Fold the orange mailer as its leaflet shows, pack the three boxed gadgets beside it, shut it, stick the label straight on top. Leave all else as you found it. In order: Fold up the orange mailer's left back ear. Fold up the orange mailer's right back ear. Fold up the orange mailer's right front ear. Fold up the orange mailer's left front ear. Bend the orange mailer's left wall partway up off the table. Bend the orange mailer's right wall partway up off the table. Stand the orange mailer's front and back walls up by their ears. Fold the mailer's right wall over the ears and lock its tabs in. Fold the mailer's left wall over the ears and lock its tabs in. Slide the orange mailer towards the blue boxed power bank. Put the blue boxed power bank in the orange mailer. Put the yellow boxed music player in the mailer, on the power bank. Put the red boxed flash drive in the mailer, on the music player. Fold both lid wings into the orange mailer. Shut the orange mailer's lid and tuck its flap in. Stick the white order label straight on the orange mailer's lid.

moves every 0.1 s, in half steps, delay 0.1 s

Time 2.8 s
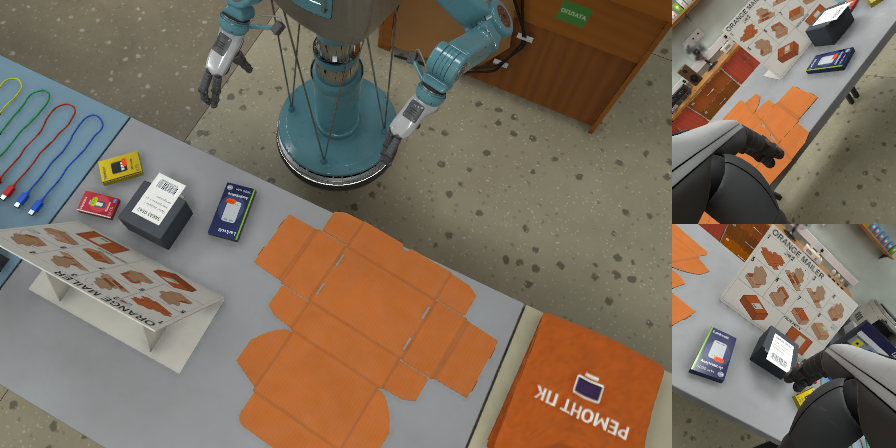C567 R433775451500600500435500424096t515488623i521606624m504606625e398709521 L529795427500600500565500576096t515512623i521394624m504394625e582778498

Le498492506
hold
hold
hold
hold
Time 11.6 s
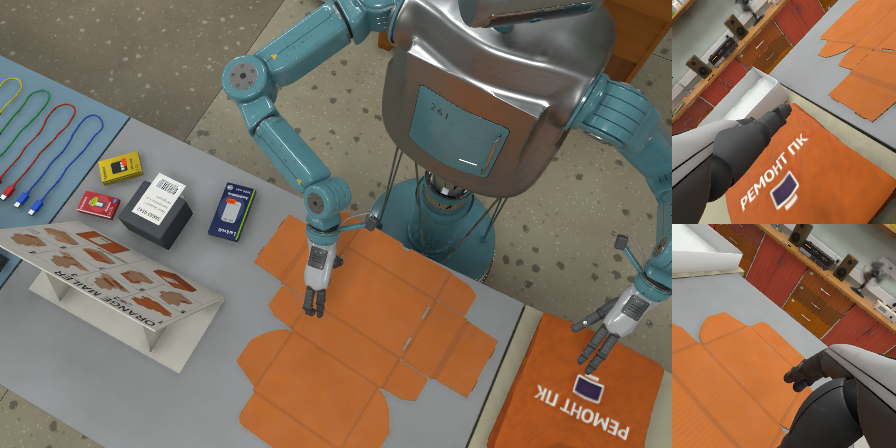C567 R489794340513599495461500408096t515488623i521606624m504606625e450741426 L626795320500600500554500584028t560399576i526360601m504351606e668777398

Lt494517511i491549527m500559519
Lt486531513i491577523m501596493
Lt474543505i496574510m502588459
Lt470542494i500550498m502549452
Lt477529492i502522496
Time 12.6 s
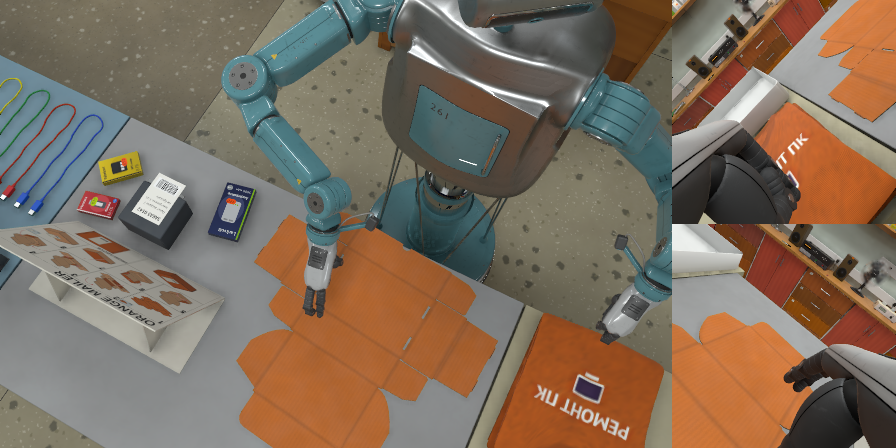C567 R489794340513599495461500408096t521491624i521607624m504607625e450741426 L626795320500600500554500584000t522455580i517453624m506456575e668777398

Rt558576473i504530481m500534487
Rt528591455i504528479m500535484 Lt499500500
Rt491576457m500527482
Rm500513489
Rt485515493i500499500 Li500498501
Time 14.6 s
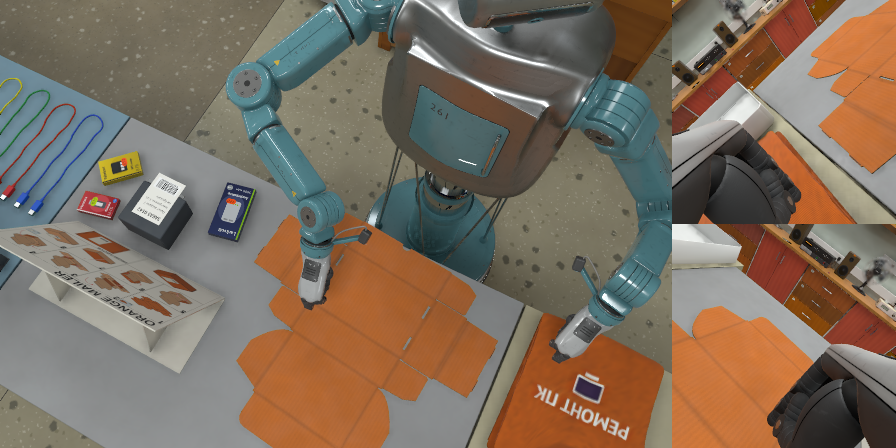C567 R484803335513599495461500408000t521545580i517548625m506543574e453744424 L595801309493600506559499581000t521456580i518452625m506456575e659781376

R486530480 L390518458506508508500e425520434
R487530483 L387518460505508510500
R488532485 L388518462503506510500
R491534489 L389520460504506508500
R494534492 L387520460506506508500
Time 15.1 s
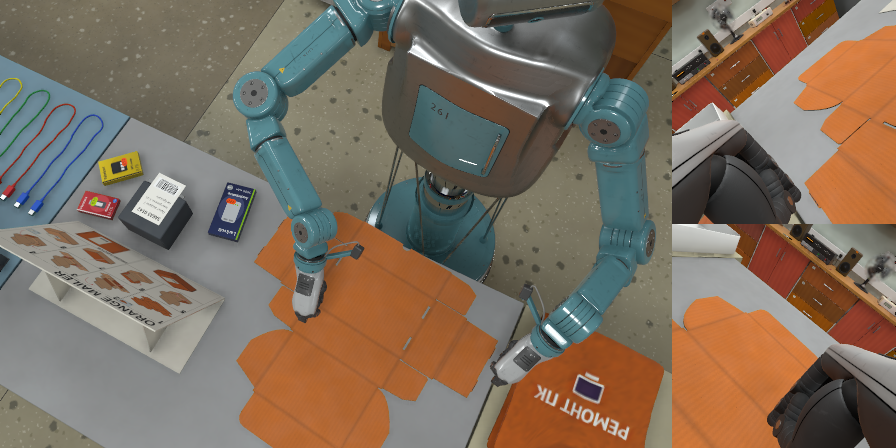C567 R482810331513599495462500408000t521545580i517548625m506543574e456748422 L568805300488599511564499577000t521456580i518452625m506456575e637784360

R495536496 L389522460506506508500
R499536497 L391526461503506510500
R500536500 L407540469504506508500
R500536500 L441572480503504505500
R500530500e506508496 L473580491
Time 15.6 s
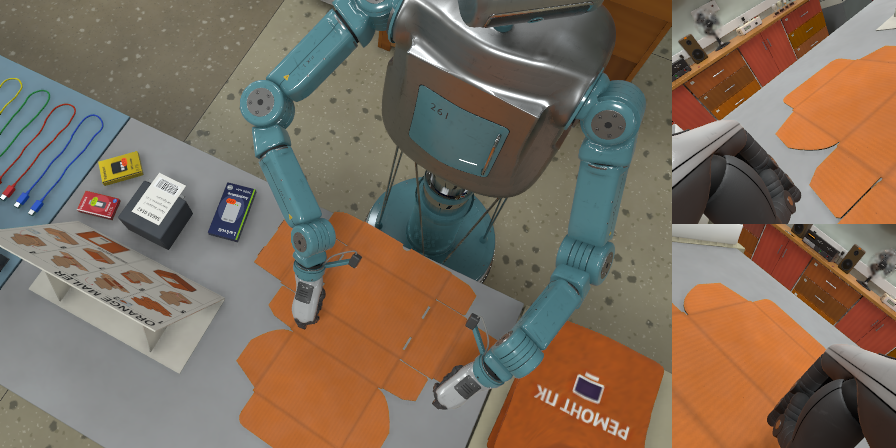C567 R481820330513599495461500408000t521545580i517548625m506543574e459753422 L543816291483597517568499574000t521456580i518452625m506456575e616783352

R502516501e503502497 L492552499
hold
hold
hold
R501516498 L499518496501502503500
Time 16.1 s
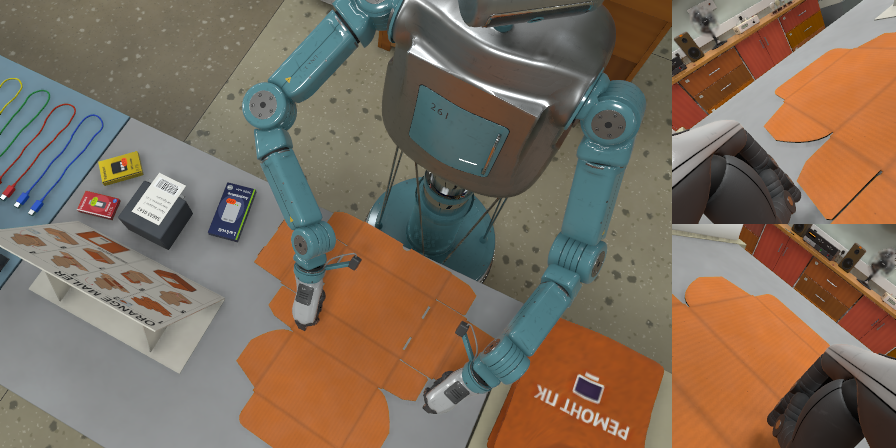C567 R481822330513599495461500408000t521545580i517548625m506543574e459753421 L542822291482597517568500574000t521456580i518452625m506456575e615784354

R501532496500502500500 L497536490503502505500
R501536496 L496540492503500505500
R501530498 L496532499503500503500
R501520503 L499520502
L501520504i499497501
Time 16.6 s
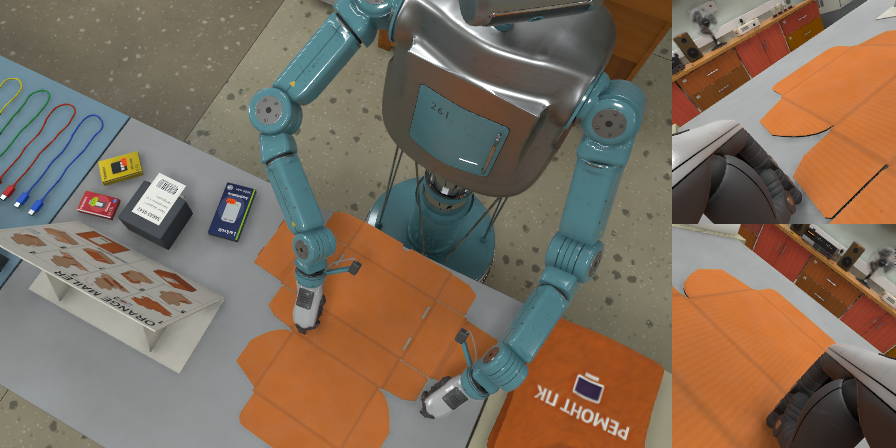C567 R481827329512599493461499408000t521544580i517546624m506543574e462756420 L541828290479596518568501573000t521456580i518455624m506456575e613784353

R501520503i500503501 Li499496501
hold
R503520505 L500518506503500499500
R504518508503498499500i499504501 L493512515510500508500
L486506523520500517500i498493502
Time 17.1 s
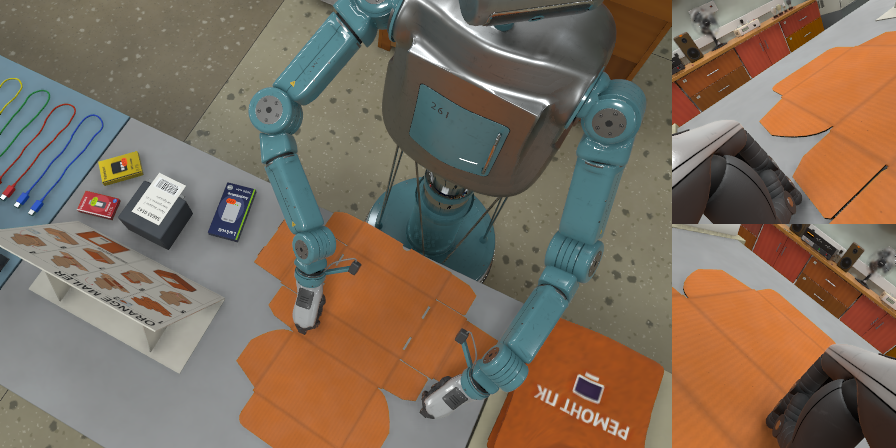C567 R481827329513599493461499408000t521544580i518546624m506543574e461756421 L540828290476595520568501573000t521456580i518455623m506456575e613784354

R504518508i499504501 L489506520526500524500i498492502
L489508513528500529500i499494502
L490510509528500529500i499494502
Ri499506502 L491508508528502529500
L489504507526502528500i499493502
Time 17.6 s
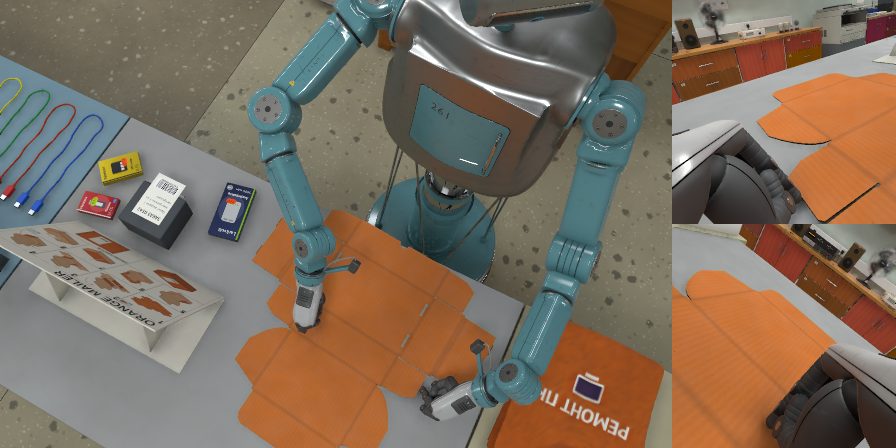C567 R481827330513599494461499408000t521544580i518544623m506543574e461756421 L540828292455580540567500574000t521456580i517453624m506456575e612783352

Ri499507502 L487498508525502525500
L484488509520502522500
Ri499508502 L483482511513502517500
L478478514506502506500
Ri498509503 L472476520499502497500i499494502
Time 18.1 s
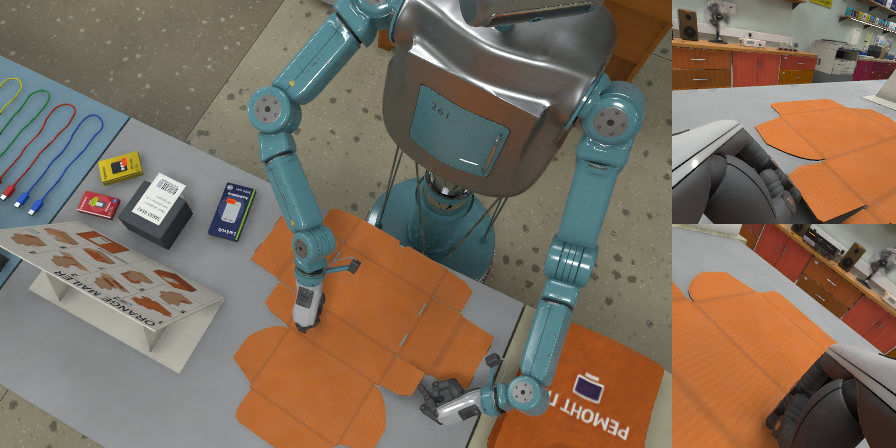C567 R481827330513599494461499408000t521544580i518544623m506543574e461756421 L539823293444566550567501574000t521456580i517453624m506456575e610781350

Ri498510503 L461470527491502489500
L452468535486502480500
Ri498512503 L439472543481502476500
L431484548479502474500
L428502551478502471500i498490503
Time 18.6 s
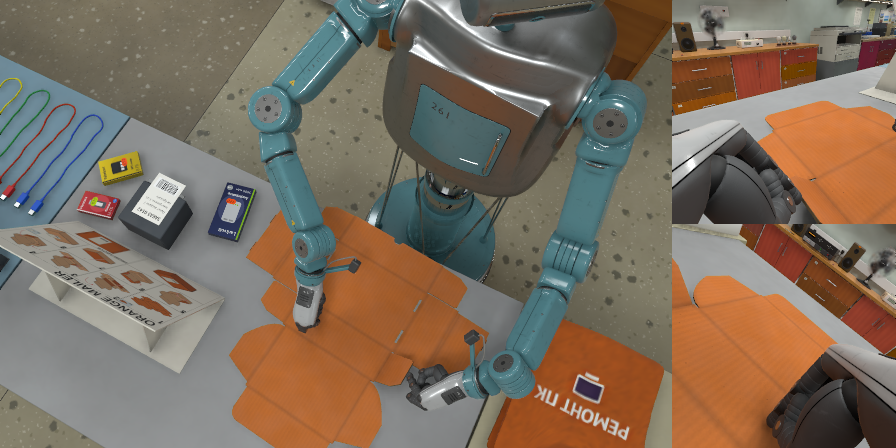C567 R481827330513599493461499408000t521544580i517547624m506543574e461756421 L528813299456581538567502574000t521456580i518457623m506456575e610784354

Ri498512503 L429520554477502469500i498488504
Ri498512503 L433546555477502467500i497485505e465508516
L439576555478502465500i497482506e473504510
L457602547479500463500e482502504
R497518501i498509502 L468586527476498471500i498488503e484498499
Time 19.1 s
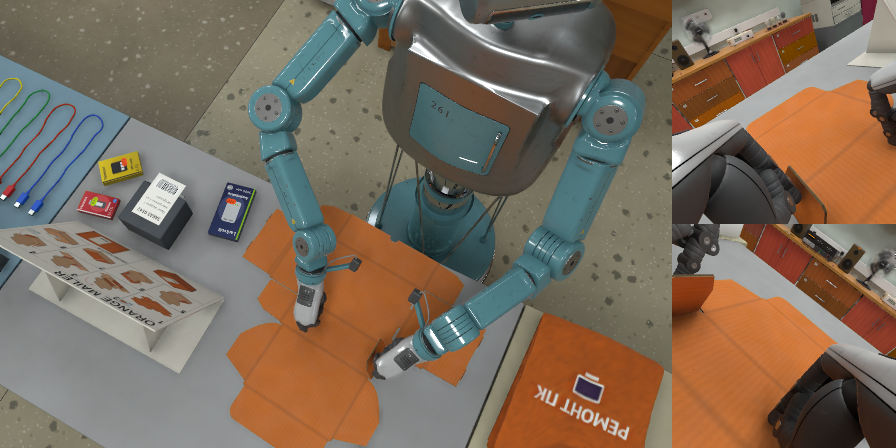C567 R481827330513599493461499408000t521544580i517548624m506543574e461756421 L514822310480596519568500573000t521456580i516447626m506456575e602784355

R496506507 L479536512479500480500i499493501e483490494
R487492513 L490520505487500487500i499495501
R456480525501500496500 Li499496501
R430472539498500493500i500499500e448470554 L499516504499500496500i499496501
R412480553496500492500i501495499e446470566 L501516504i499497501
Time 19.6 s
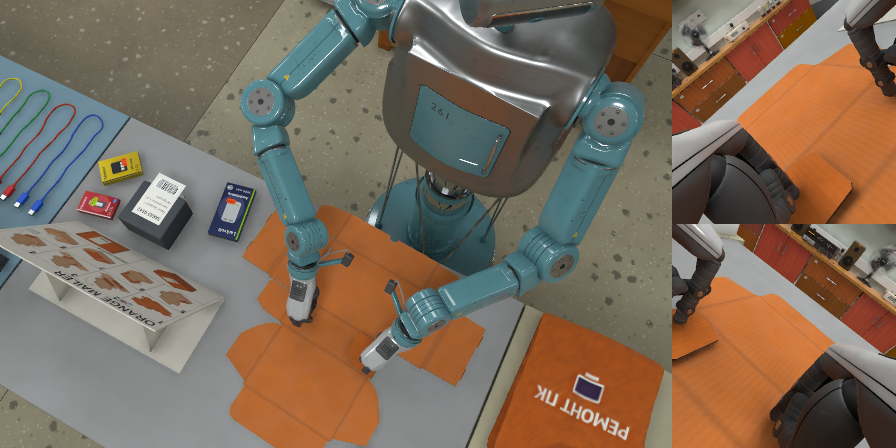C567 R473823335515599493461500408000t521544580i516555626m506543574e454753428 L511825310490599507567502574000t521456580i517449626m506456575e599782354

R409492556497500490500i501494498
R409504556497500490500i501495499
R415512551497500490500
R447510533i500499500
Li499497501
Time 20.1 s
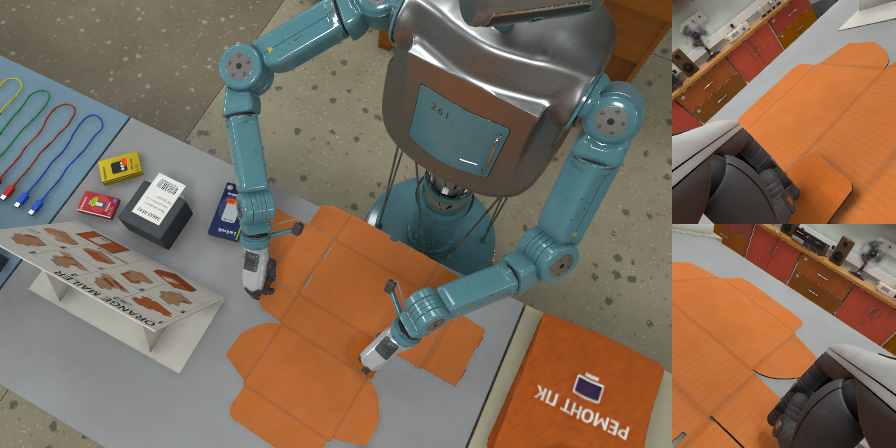C567 R453823349522597490461500408000t521544580i517548625m506543574e446749443 L511825310490599507567502574000t521456580i517449626m506456575e599782354

R499502497
R499502497 Li499498501
Li500499500
R496504501
R478514509499496497500 Li500502499
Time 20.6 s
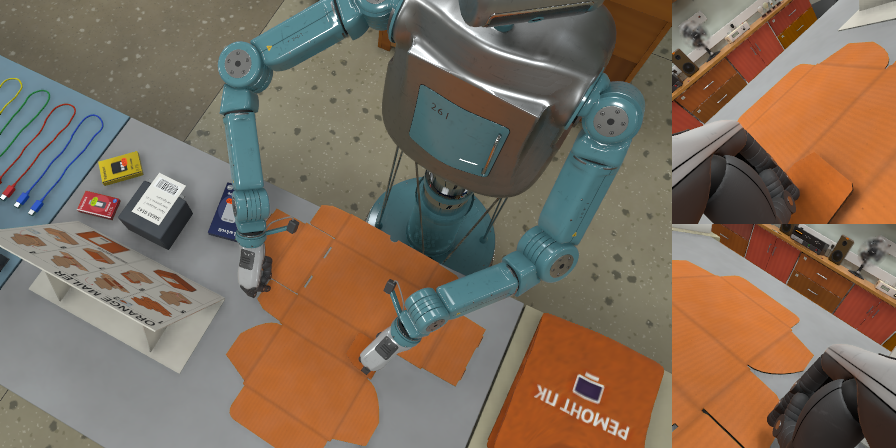C567 R452823349522597491461500408000t521544580i517548625m506543574e446749443 L511825310490599507567502574000t521456580i517449625m506456575e599782354

R460526518499494496500 Li501504499
R468524512499498496500
R493518502497500495500 Li501504499
R511512491494500485500 Li500501500
R518510489492500474500 Li499499500
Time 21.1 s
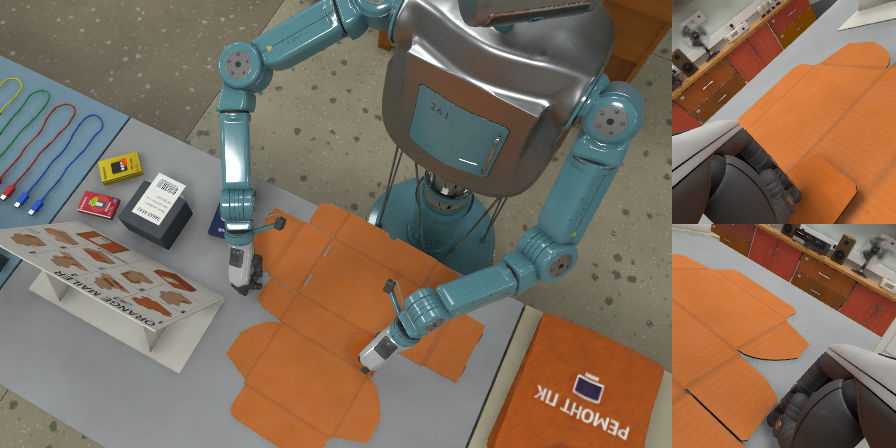C567 R448828351529595489463500407000t521544580i517546624m506543574e446750443 L511826310490599507568502574000t521456580i518453624m506456575e599782354

R516510491488500466500 Li499498500
R513510494487498464500i500503501
R510510495487498464500i499504501 Li499494502
R510508495487498464500i499505502 Li498493502
R513504494487498464500i499504501
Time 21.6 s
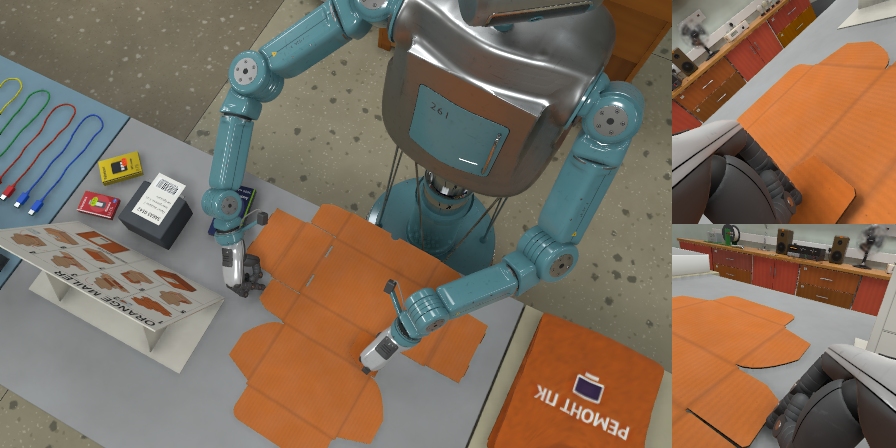C567 R448828350558578477463500407000t521544580i518545623m506543574e452761444 L511826310490599507567501574000t521456580i518456623m506456575e599782354

R515498492486500466500 Li499495502
R518488491489500471500i499504502
R520482490493498478500i499507502 Li499494502
R523478487497498490500i499506502 Li498491503
R531474483501498503500i499508503e483482511 Li498492503
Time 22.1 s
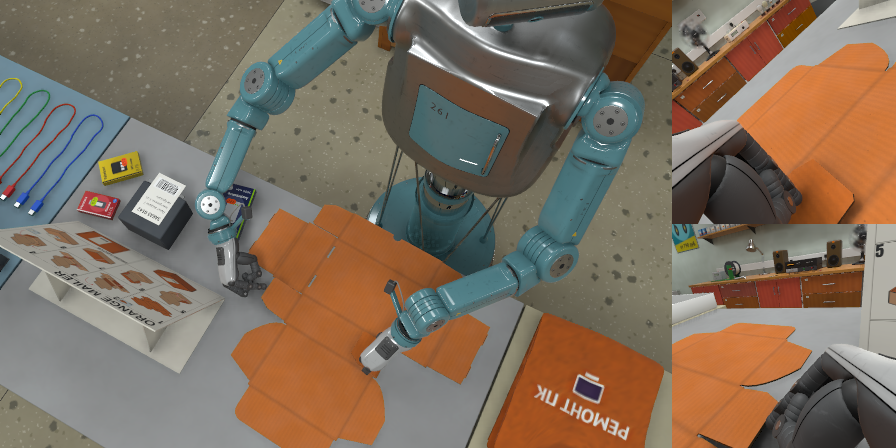C567 R450824349570566472463500407000t521544580i518544623m506543574e455765443 L511826310490599507567501574000t521456580i518456623m506456575e599782354

R542468476506498513500i498509503e472464514 Li498491503
R555466470510498520500i498510504
R567472466514498528500
R579486461514496532500 Li498491503
R582508464516496533500i497516505 Li498490503
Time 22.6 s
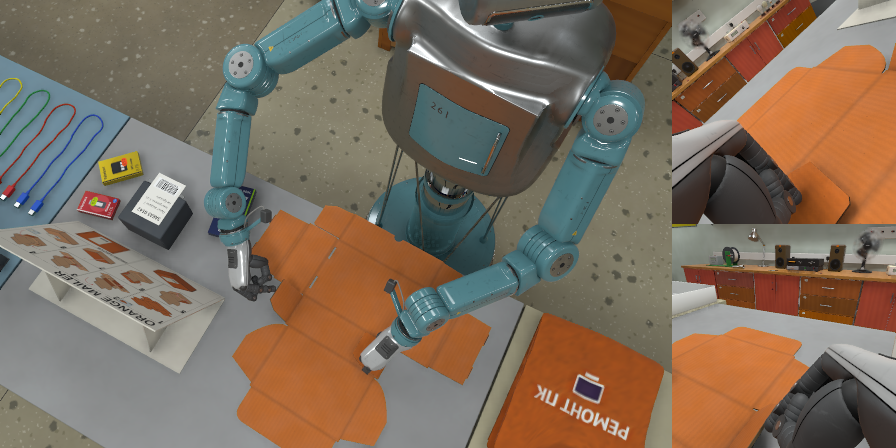C567 R459812341554581477462499407000t521544580i519539620m506543574e447749442 L512825310490599507567501574000t521456580i518455624m506456575e599782354

R579528472517496531500i497518507
R570552479517496531500i496521507 Li498489503
R560570480518500534500
R547542467511502535500i498511502 Li498488503
R540544476513500536500i499506501 Li497487503
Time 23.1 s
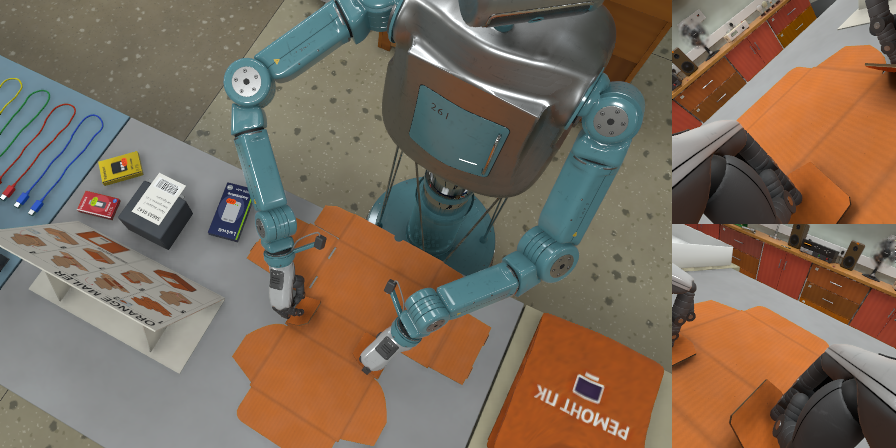C567 R475821335528595490464501407000t521544580i516558627m506543574e452745426 L511825310490599507568501574000t521456580i518455624m506456575e599782354

R532526498512500532500i500503501 L488506517
R530492531509500524500i500499500e497490497 L473494537501498496500i498487503
R530472567506500515500i501497499e473480529 L482482559499496496500i497487503
R528466592i501496499e461482554 L516468571i498490502e528518516
R518474603499500497500i501495499e455490576 L545466574e556522515
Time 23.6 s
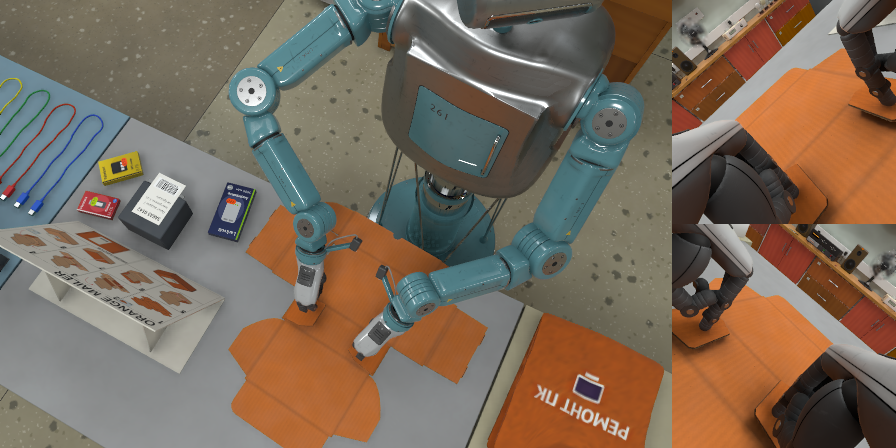C567 R483820346510599496463500407000t521544580i516559627m506543574e451744428 L510822321492599506566500575000t521456580i516445626m506456575e599785357

R499492609498498493500i501493499e456496593 L557476576502500501500i499494501e563526521
R481504612499498491500e460496605 L558490579i499495501
R472510613499500491500e469496610 L556502583502500501500i501505499
R473512611499500491500i500495499e476492614 L556510583504500501500i501508498
R473514609499500491500i500496499e484488615 L557514581504500501500i501509498
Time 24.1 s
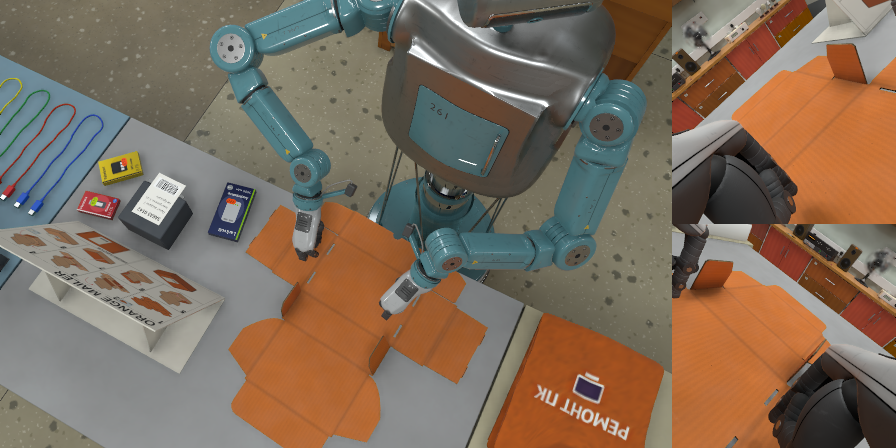C567 R479820375516598493464500407000t521544580i517551626m506543574e441743456 L525819343490599508566501575000t521456580i516447626m506456575e616791366

R472512609497500490500e494482616 L555516580
R472512609497500490500 L555514582502500501500
R481508582498500493500 L540510562
R492504537 L518506527502500501500
R498502506
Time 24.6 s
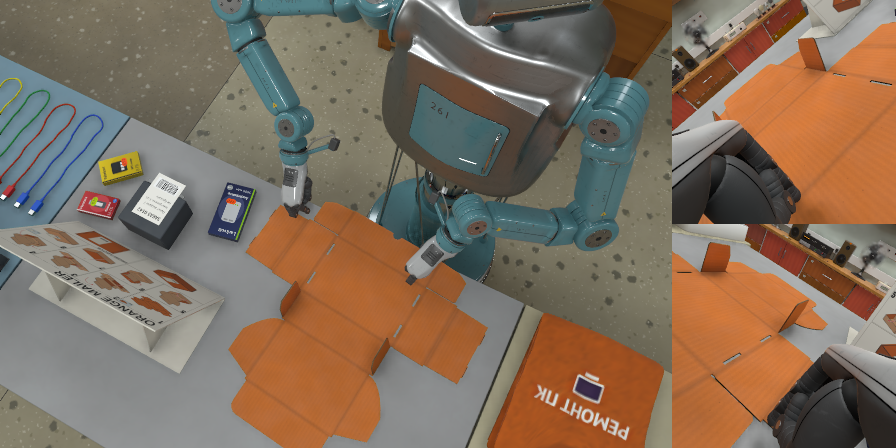C567 R474822397523597491463500407000t521544580i517548625m506543574e442738480 L536822359489599509566501575000t521456580i517452625m506456575e629794376

hold
hold
R509512505 L505510504500502500500
R520530511499502497500 L512528508501504498500
R521534511499502496500 L512536508501504498500
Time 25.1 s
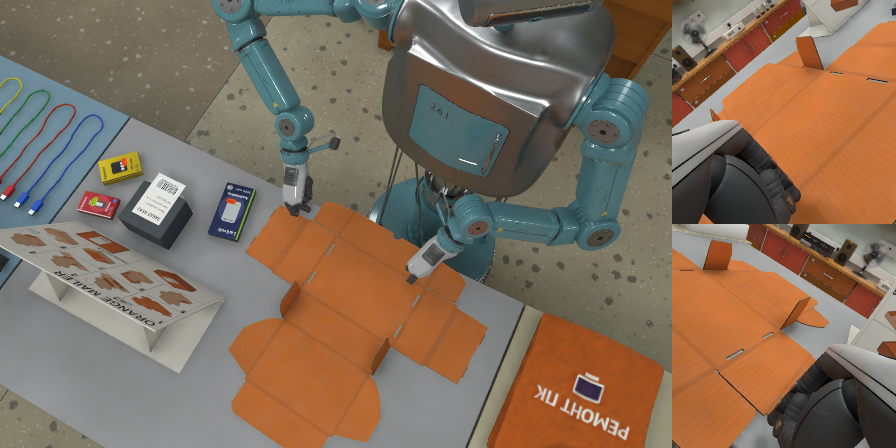C567 R476825398523597491463500407000t521544580i517548625m506543574e442740479 L537825360490599510567500574000t521456580i517452625m506456575e631794376

R513524504499502496500 L507530504
R510514497496502488500 L502522501
R515508488491500478500
R514508490489500471500 L504520506
R515508492487498464500
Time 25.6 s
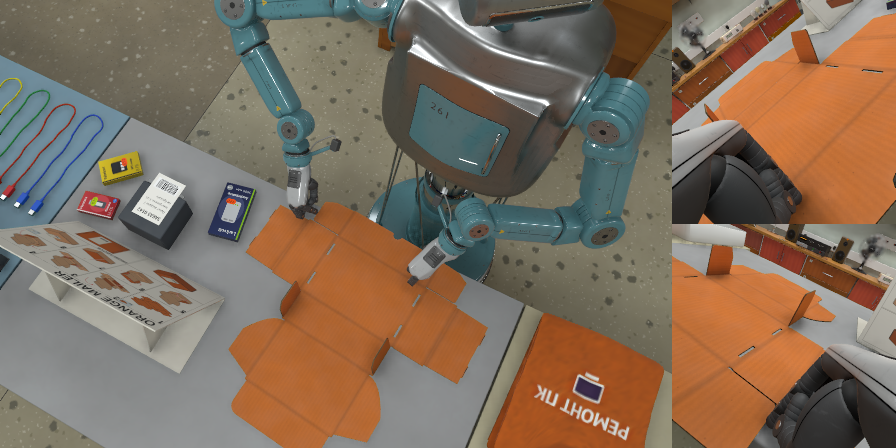C567 R479828397539591484462500408000t521544580i518544623m506543574e443743480 L538827360489599509567501574000t521456580i518457623m506456575e632793377

R510508495486498461500i499505502 Li499494502
R508508496485500463500 Li499492503
R510504497487500464500 Li498491503
R512498496488498466500i499507502 Li498490504
R515490492489498471500i499507502
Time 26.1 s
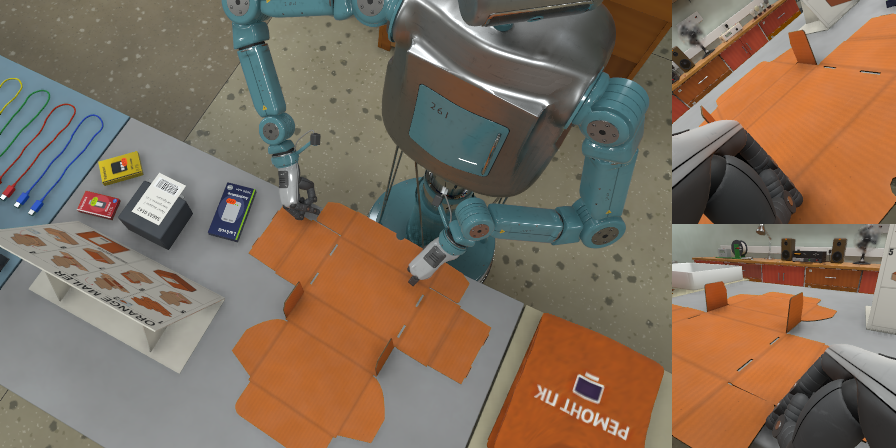C567 R479828397564572474462501407000t521544580i518544623m506543574e446748486 L538827360489599509568501574000t521456580i518458622m506456575e632793377

R516482491489500475500 Li498489504
R521476488 Li498488504
R526472486499500497500i498510503 Li498487504
R537468479502498507500 Li498487504
R541464472506498515500i499508503 Li498486504
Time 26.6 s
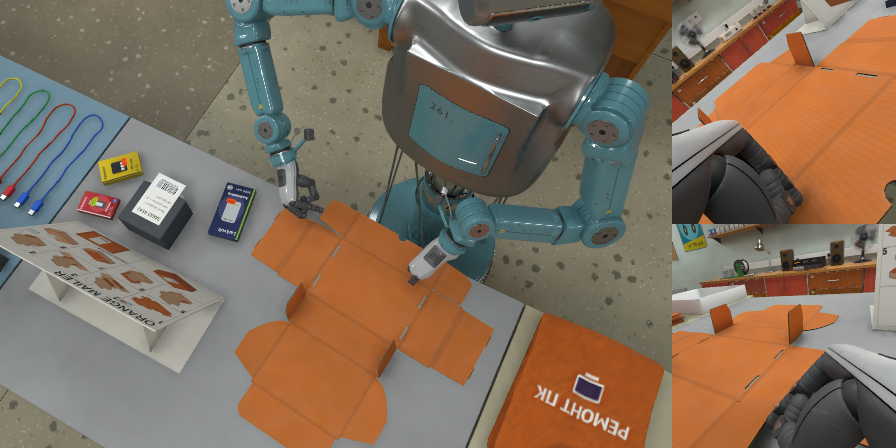C567 R483820395567569473462500408000t521544580i518545624m506543574e446747487 L538827360489599509568501574000t521456580i518457622m506456575e632793377

R551466469509498522500i499509503 Li498485504
R561472464511500529500i498510503 Li497484505
R570482462514500532500i498513504 Li498488504
R577500461516498533500 Li498490504
R578524463518496536500e501534378 Li499492503
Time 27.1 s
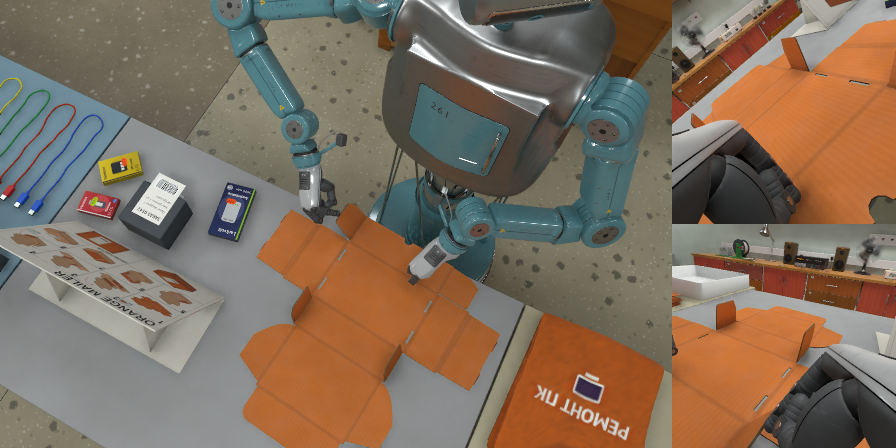C567 R494812386548585478461498408000t521544580i519537620m506543574e441740472 L538827360489599509568501574000t521456580i518454623m506456575e632793377

R499502496500500500500i497518506 L499502496500500500500i498489504
R480508508499502491500i496520507 Li499495502
Ri497517506 Li499497502
Li500501500
Ri499504501
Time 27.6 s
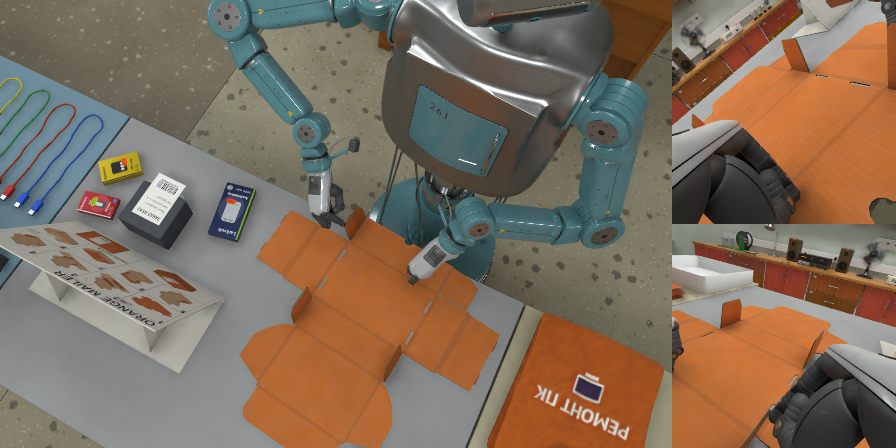C567 R495812385546586480462499408000t521544580i516555626m506543574e440741469 L538827360489599509568501574000t521456580i517452624m506456575e632794377

Ri499503501
Ri500501500 Li500502499
R500500500e506514515 Li500501500
Ri500499500e511528525
Ri500499500e512532527 Li500502499
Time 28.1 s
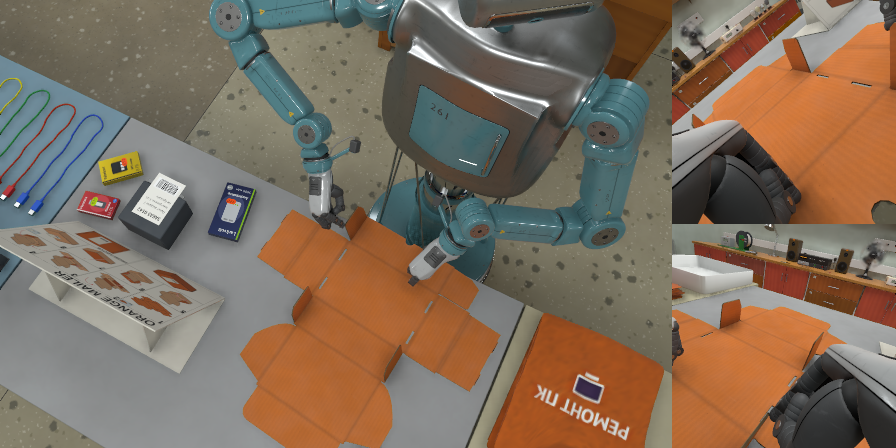C567 R495811385546587480462498408000t521544580i516554626m506543574e442743471 L538827359489599509568501574000t521456580i518454624m506456575e632793377

Ri500498500e513532525 Li501504498
Re515532524
Re517532525
Ri500498499e518534523 Li500502499
Ri500497499e519534524
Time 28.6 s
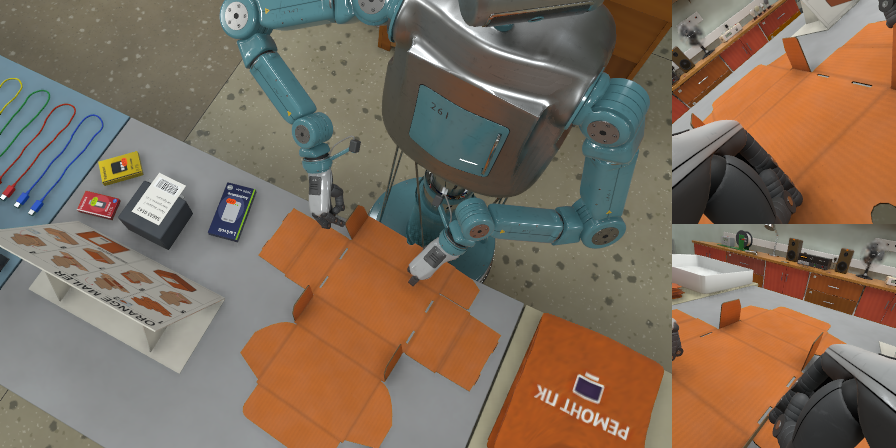C567 R495811385546587480462499408000t521544580i517551625m506543574e446752478 L538827360489599509568501574000t521456580i518458621m506456575e632793377

Ri500497499e522536522 Li499497502
Ri501495499e524536523 Li499495502
Ri500497499e526538522 Li499495502
Ri500499500e531540521
Re533544520 Li499495502
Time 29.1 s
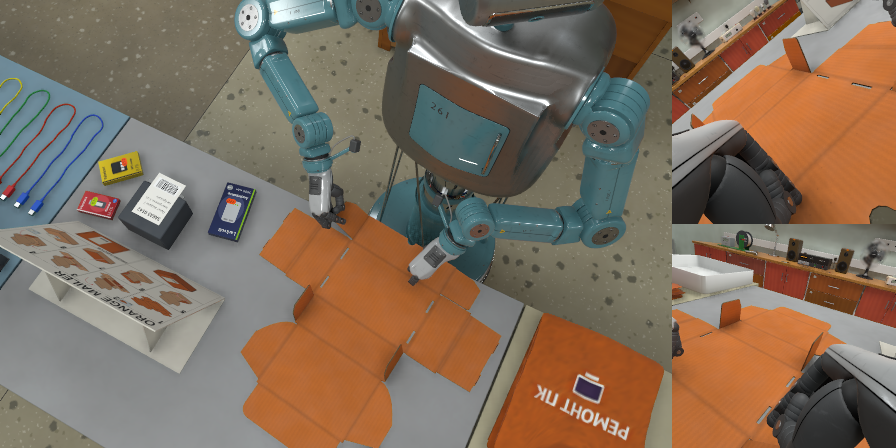C567 R495811385546586480462499408000t521544580i517547624m506543574e452762484 L538827360489599509568501574000t521456580i518456623m506456575e632793377

Re538546519 Li499494502
Re544550519
Re551552517 Li499496501
R501500498e559554514 Li499495502
Re552544509
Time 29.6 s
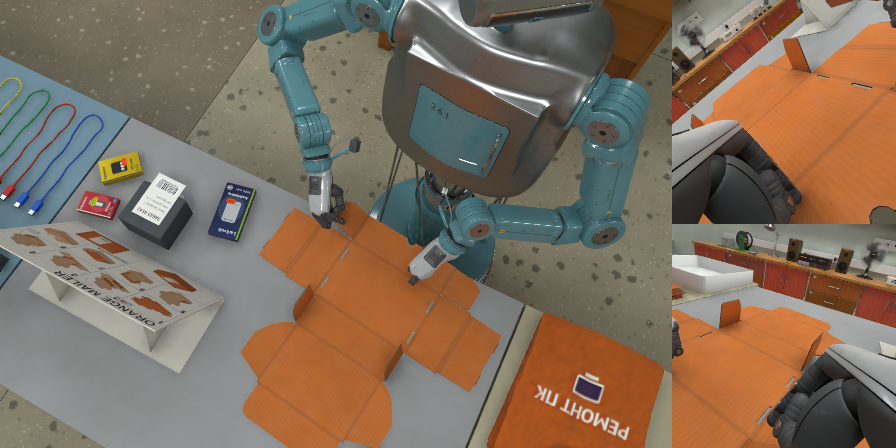C567 R495811385546586479462498408000t521544580i517548624m506543574e465775488 L538827360489599509568501574000t521456580i518455624m506456575e632793377

R500500500
Li499494502
hold
Li499493502
hold
R486502516499500496500 L510498497501502498500i499493502
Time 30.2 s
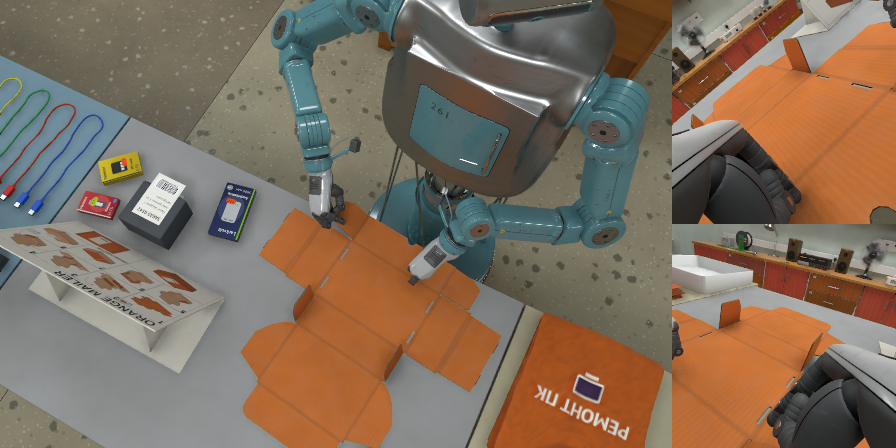C567 R495811385546586479462498408000t521544580i517548624m506543574e468777489 L538827360489599509568501574000t521456580i517453624m506456575e632793377

R468506540499502489500 L524490491
R462520550497502484500 L535492489501502498500
R467536548494502481500 L538506488i500501500
R479548531491500478500 L529520489i500502499
R492552512491500478500 L513526494
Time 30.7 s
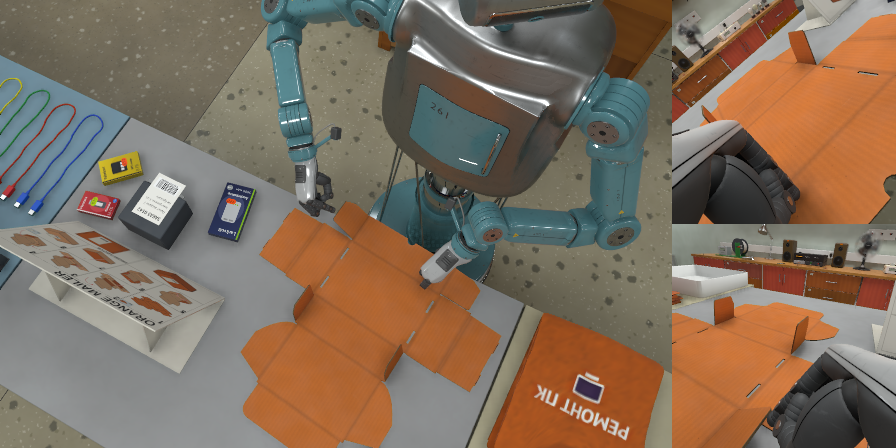C567 R488818395558578475461500408000t521544580i517548624m506543574e462764500 L545827357489599509569501573000t521456580i517451625m506456575e640790375

R507538492492502485500 L507528498501500498500i500501500
R526518479496502492500 Li500497501
R538490475501500498500 L509526505i499496502
R540466476503498505500
R545462473508498515500
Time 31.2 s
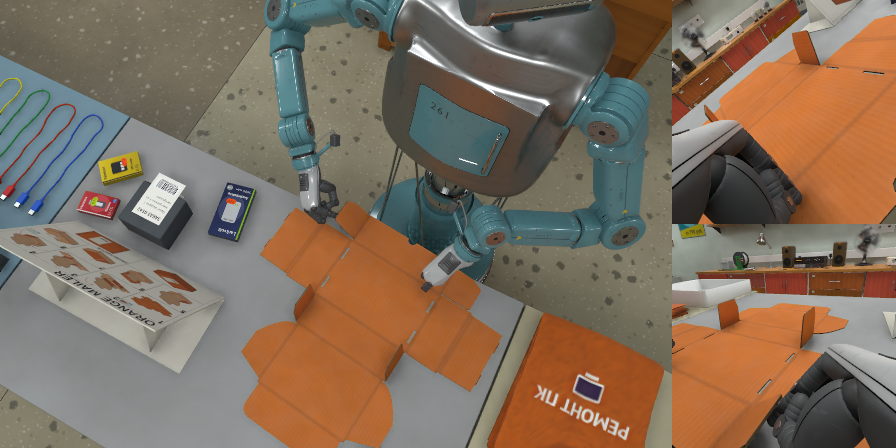C567 R495819391562573473461500408000t521544580i517548624m506543574e466771497 L545827356488599509569502573000t521456580i518456623m506456575e640790375

R554468465512500527500
R558482460514502534500 Li499494502
R558494459514502534500i500501500 Li499495502
R558512460516500535500
R555528464515500537500 Li499493502
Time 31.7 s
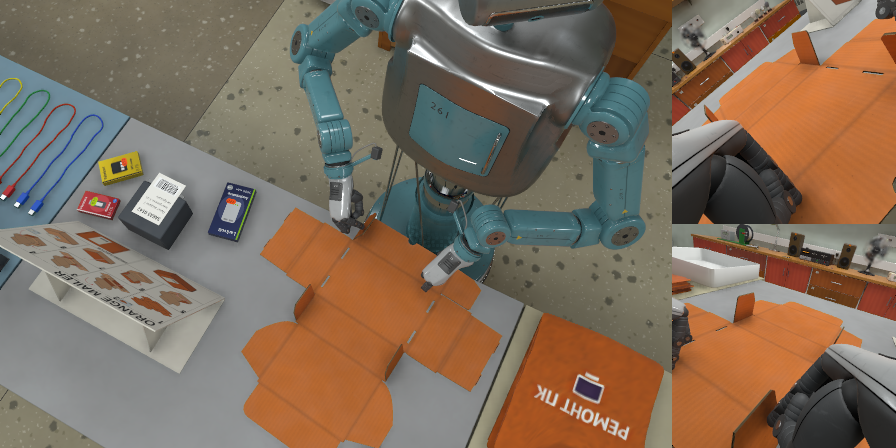C567 R509817382539591483460500408000t521544580i517546624m506543574e481789482 L545827356488599509569502573000t521456580i518456623m506456575e640790375

R546542469515500537500 Li499492502
R538548475514500534500 Li499493502
R524540485512500527500 L509514503
R511524491508500520500i499503501 L513498500i498493502
R504518499507500511500i499504501 L534484482504500499500i498494502
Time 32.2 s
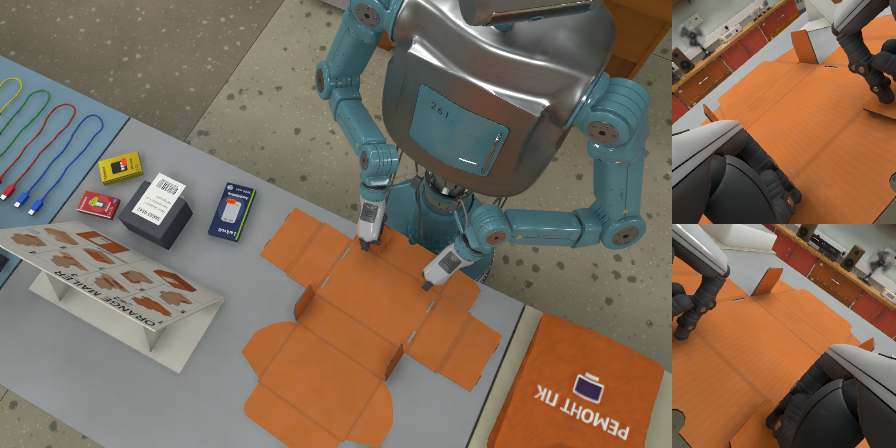C567 R516825376512599493460499408000t521544580i518543623m506543574e493795469 L547826356490599510569500573000t521456580i517453624m506456575e641790375

R504518501i499504502 L560472459505500504500
Ri499505502 L582478445506500506500i500499500
Ri499506502 L588490441508500507500i500502499e598418466
Ri498509503 L588500441508500507500e593408468
Ri498510503 L587508443506500506500i500502500
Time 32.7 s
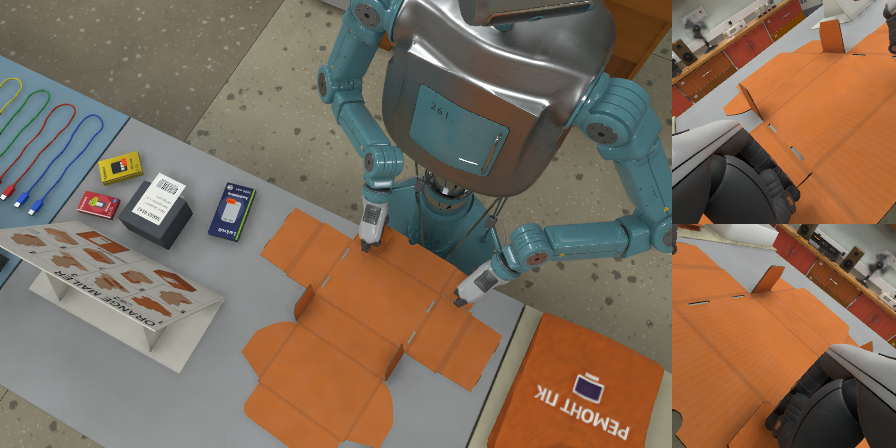C567 R516825376511599494460499408000t521544580i518543622m506543574e494796468 L567823343485598515569499573000t521456580i517452624m506456575e663772367

Ri498512504 L561508457503500505500i500501500
Ri498512504 L525504481501500503500
Ri498512504
Ri498513504
hold
hold
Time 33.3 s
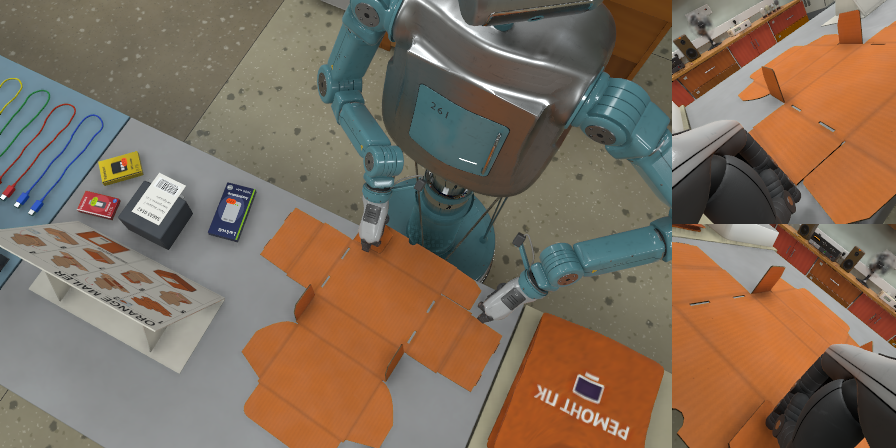C567 R516825376511599494460499408000t521544580i518544623m506543574e494796468 L574824338483597517569500572000t521456580i517453624m506456575e669764365

Ri498514504 L499502497i500499500
Ri497515504
Ri497516504 Li500499500
Ri497517504 Li500501500
hold
Li500501500
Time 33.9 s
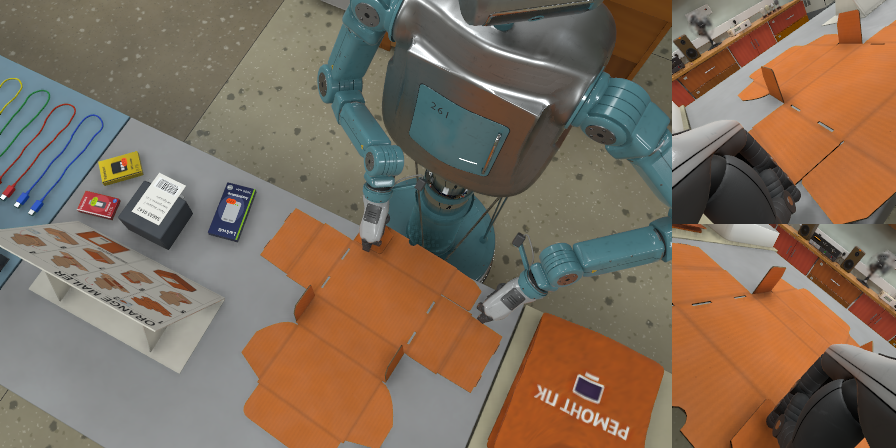C567 R516825376511599494460499408000t521544580i518546624m506543574e494796468 L574824338483597517569500572000t521456580i517452624m506456575e669764365

R499522502i497516504 L499504497i500499500
R499524502 L497514497501500503500i500499500
R499526502i497517504 L494522498503500503500
L496522501503500503500
Ri497519504 L493516502506500506500i500498501
